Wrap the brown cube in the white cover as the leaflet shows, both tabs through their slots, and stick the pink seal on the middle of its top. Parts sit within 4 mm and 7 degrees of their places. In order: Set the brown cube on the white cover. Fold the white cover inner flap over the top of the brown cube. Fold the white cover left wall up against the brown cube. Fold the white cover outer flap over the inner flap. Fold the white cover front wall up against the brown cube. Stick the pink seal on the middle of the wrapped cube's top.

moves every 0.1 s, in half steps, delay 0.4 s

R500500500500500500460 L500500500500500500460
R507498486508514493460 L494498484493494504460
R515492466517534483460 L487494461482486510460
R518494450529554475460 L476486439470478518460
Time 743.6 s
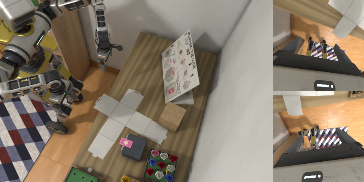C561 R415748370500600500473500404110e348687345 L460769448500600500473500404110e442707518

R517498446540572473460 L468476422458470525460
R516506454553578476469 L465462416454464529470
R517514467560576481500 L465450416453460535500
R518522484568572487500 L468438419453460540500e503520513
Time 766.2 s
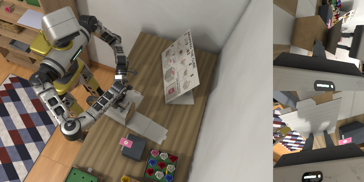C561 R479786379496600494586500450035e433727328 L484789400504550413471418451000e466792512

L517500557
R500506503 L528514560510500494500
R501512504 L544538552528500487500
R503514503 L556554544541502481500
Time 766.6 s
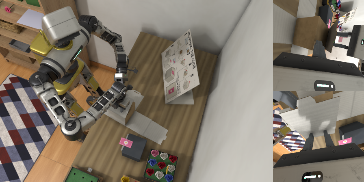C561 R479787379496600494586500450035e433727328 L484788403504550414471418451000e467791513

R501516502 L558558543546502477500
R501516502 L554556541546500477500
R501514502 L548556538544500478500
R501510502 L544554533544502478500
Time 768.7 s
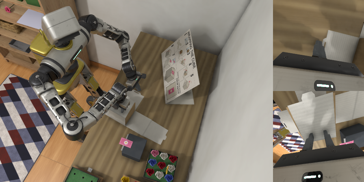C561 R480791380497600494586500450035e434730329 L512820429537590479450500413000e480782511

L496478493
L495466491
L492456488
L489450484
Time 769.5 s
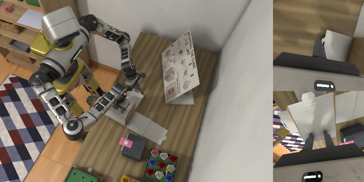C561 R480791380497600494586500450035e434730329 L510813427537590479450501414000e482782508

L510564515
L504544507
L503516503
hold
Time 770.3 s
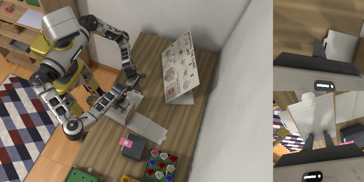C561 R480791380497600494586500450035e434730329 L512820429537590478449500414000e480783511

hold
L496502493
L493496485498500501500
L493472485488500508500
L492446488478500514500
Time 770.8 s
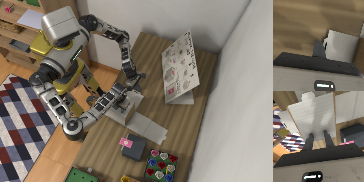C561 R480791380497600494586500450035e434730329 L512820430537590479449500414000e480782512

L487434479470500518500
L482434470467500517500
L476442460467500517500
L470454449469502519500
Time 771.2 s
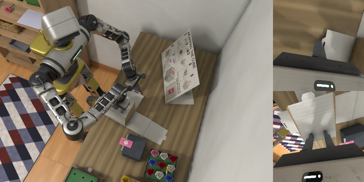C561 R480791380497600494586500450035e434730329 L511817428535590476449496414000e480782511

R499508498 L466468439469502519500
R499508496 L465478438467500517500
L468490444469500519500
L474496454469500519500
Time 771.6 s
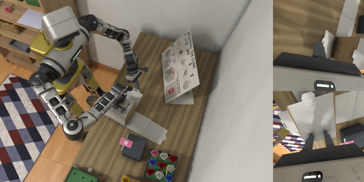C561 R480791380497600494586500450035e434730329 L507803422523586455452470418000e481781513

L481498466472500516500
L488500474476500512500
L490498479485500507500
L490498482
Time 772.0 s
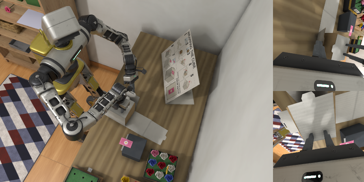C561 R480791380497600494586500450035e434730329 L499798409511576436457445428000e477786509

L490500482
L491502484
L495502488
hold
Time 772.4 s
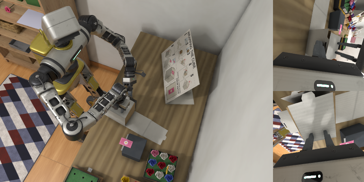C561 R480791380497600494586500450035e434730329 L496797403504564423464430439000e472789508

hold
R502508506500502500500 L501502502498502501500
R509508513 L508502509
R514508522500504500500 L514502517500504500500
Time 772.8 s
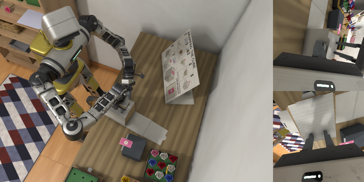C561 R480791379497600494586500450035e434730329 L494797400505564423464430439000e472790506

R518508530500506500500 L521500524500506500500
R521508537500508500500 L529500531500508500500
R522508541500508500500 L531500534500508500500
R525508544500510500500 L534500537500508500500
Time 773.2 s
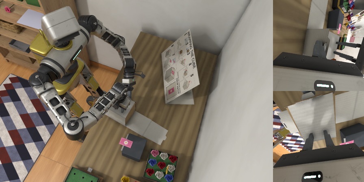C561 R481791381496600494586500449035e435730330 L495797401504564423463429440000e472790507

R525508544502510499500 L531500536500510500500
R526508543502510499500 L531500536500510500500
R524506540500508500500 L530500535500508500500
R515502527 L526500530
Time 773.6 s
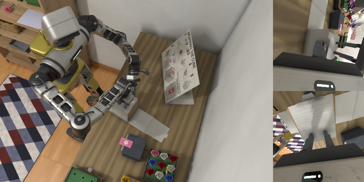C561 R485791389496600493583500444035e441731335 L501797408499564423460429442000e474786512

R505496512500504500511 L521500524501502502500
R501478502502512499500e502484499 L518486524
R500460500502522499500e497474497 L519470526e503492510
R500450500500530500500e499472498 L517454523e517476514
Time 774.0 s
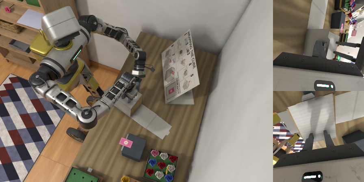C561 R490791397495600494579500439035e448731343 L508797416494564423456429445000e476782518

R500450500500532500500 L512446514
R500468500500520500500 L507462508
L501486502
R500500500500502500500
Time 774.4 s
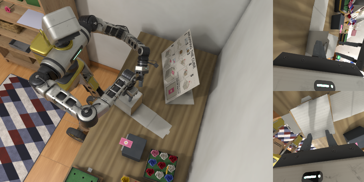C561 R490785398495600495571500430046e448729344 L512793422493564423456429445000e477780521

hold
hold
hold
B500500507
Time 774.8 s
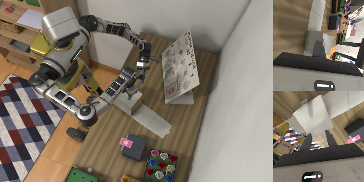C561 R490780398494600495562500421046e448725344 L513786423493564424456430444000e481776522

B500500518
B500500531
R501500502 L500500503 B500500543
B500500554
R500500503 L500500503 B500500562
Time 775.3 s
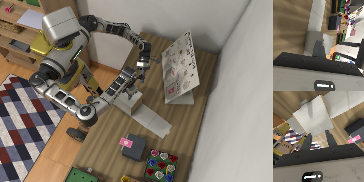C561 R491780398495600496562500421046e449725344 L513786424494564424456429444000e480776523

R500500503500498500500 B500500568
B500500572
B500500574
B500500574
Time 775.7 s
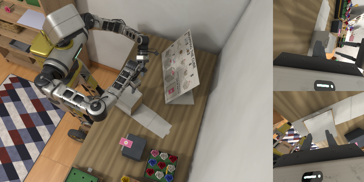C561 R496780410495600495571500430046e461725351 L515786439504564423464429439000e469776532

B500500571
B500500566
B500500558
B500500549
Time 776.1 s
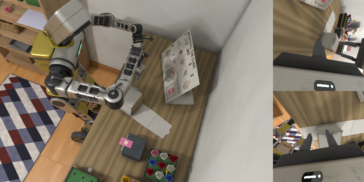C561 R500780432496600494585500448046e479725367 L513786464520564426478429433000e448776546

B500500538
B500500526
R500500497 L502500499 B500500513
R500500497500502500500 L503500497
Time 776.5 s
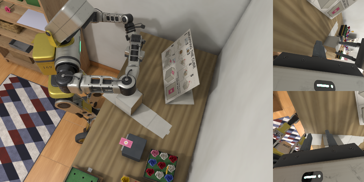C561 R500780453498600493594500466046e493725386 L506786487535564432492429430000e426776554

hold
hold
hold
R523500456502524499500 L497500460498514504500
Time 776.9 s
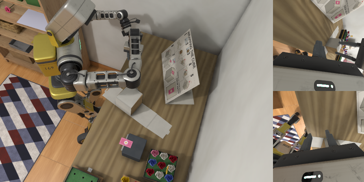C561 R499780462498600493597500475046e498725394 L502786496541564435498429429000e416776556

R547500410502546496500 L495500417497526508500
R557502391502554496500 L495498399497530508500
R553502396500556497500 L492498404497532508500
R553502399500556497500e477498412 L490500408497532508500
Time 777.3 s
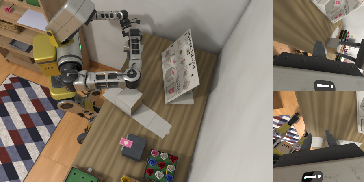C561 R499780462498600493596500473046e498725393 L502786496540564435498429429000e417776555

R555504398502554496500e474496420 L493498406497530508500
R555508398502554496500e470502425 L493498406495530507500
R553516399500554497500e468506432 L493498409494530508500
R550528402500552497500 L493498409495530510500
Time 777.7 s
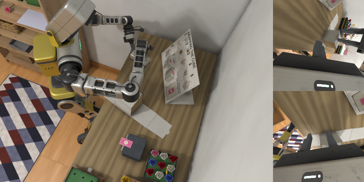C561 R510780441499600495579498439046e495726373 L501786476521564426487427433000e430778547

R551534403499550496500 L493498409497530508500
R551540403500550494500 L493498409497530508500
R550544405502550496500 L490498411497530508500
R550546405502550496500 L487498411497526505500
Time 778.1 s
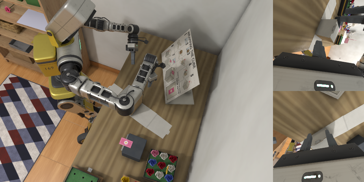C561 R522782418499600496547497412046e489726356 L499786456499562422477424440000e443779534

R548546406500550497500 L484500414497524505500
R550548407499550496500e491510489 L472502418498518504500
R550550407500548494500 L464506428497510503500
R547554410500546494500 L476512457
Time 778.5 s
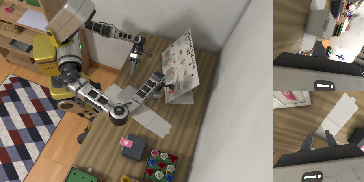C561 R533791397501600497510497401046e483731346 L498785435477559423469420448000e455776517

R546558413502546496500 L491518487500500500500
R548560414502546496500 L500516500
R543560421500542497500 L501512502
R527544451500526497500 L501510502
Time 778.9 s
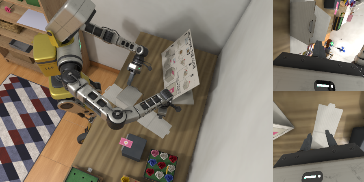C561 R544801376502600497472498404046e480734344 L492786417464557426464418455000e459774503

R510524487 L501510502
R503510503499500498500
hold
hold
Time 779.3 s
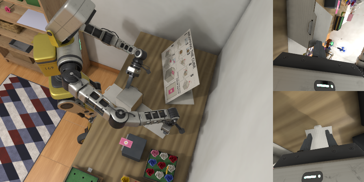C561 R554815356503600497441500419046e483741348 L491789415464557426464418455000e458775502

hold
hold
R508510501 L500506500
R515520503500498500500 L500508500
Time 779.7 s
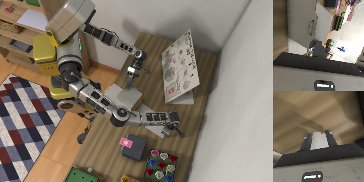C561 R555818355504600497438500422046e484743350 L491790415464556426464418455000e457775502

R513520502
R503512500500500500492
R498506501
R497502503
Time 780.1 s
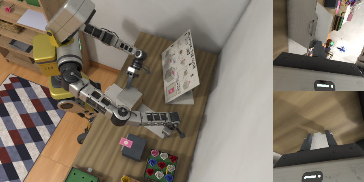C561 R556819355504600497438500421046e484743351 L491790415464556426464418455000e457775502

hold
hold
hold
R500502500500500500490
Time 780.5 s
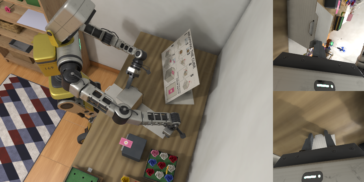C561 R557821355504600497438500421038e486745354 L491790416464556425465418455000e457775502

hold
hold
hold
hold
hold
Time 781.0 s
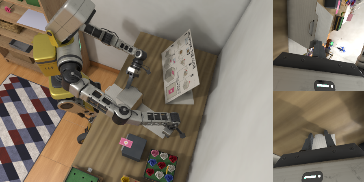C561 R557821355504600497439500421029e485745354 L491790416464556425465418455000e457775502

R500494500
R498482501
R498466501
R497456503
R492444507e493466477
R488436510500500500500
R482440516497500497500
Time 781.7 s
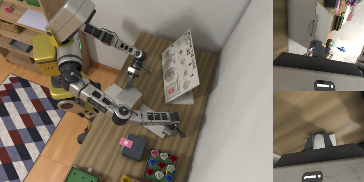C561 R557820355505600496439500421029e485744353 L491790416464556426465418455000e457775502

R476450518493500492500
R479468518491500489497
R486484512492500488500
R498506501494500490500
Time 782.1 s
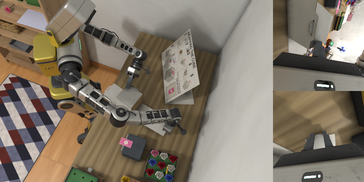C561 R555808356505600496439500421029e483738347 L491790416464556426465418455000e457776502

R511524491493500492511
R523554480
R529578475
R526578481
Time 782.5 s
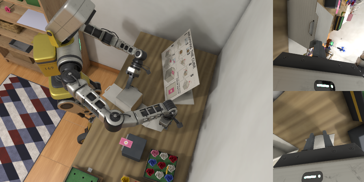C561 R551800360513599490439500421029e477734340 L491790416464556426465418455000e457776502

R516562489
R505540496
R498522501e504502505
hold
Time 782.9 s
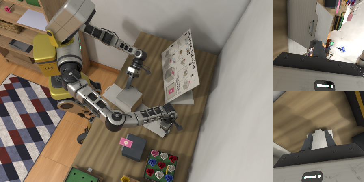C561 R555810356516598487438500421040e480738343 L491790416464556426465418455000e457776502

R500502500
hold
hold
R499498498
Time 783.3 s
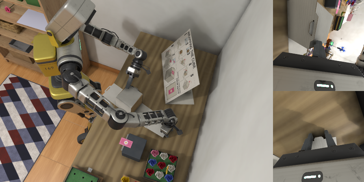C561 R557820355516598487439500421040e482742347 L491790416464556426465418455000e457776502

R497496500500500500487
R500498500
hold
R498482501
R493456504
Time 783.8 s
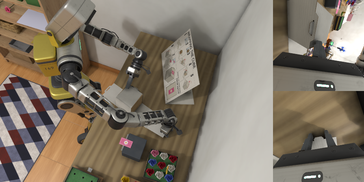C561 R557820355516598487439500421040e482742347 L491790416464556426465418455000e457776502

R484430511
R474418519501500502500
R464414528503500503497
R456414535
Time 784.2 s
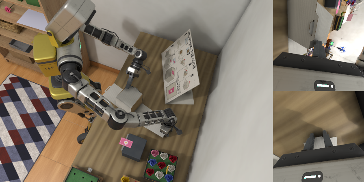C561 R556818355516598487439500421029e481741346 L491790416464556426465418455000e457776502

R449420541503500503500
R441430545e476472478 Le500500500
R440444546503500503500
R444460542505498506505
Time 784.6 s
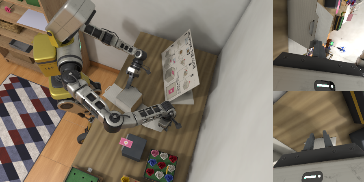C561 R551801359516598487438500421029e476734339 L491790415464556426465418455000e457776502

R462490530515498521500
R479522518526500533500
R485556513526500533500
R485576513519500526500
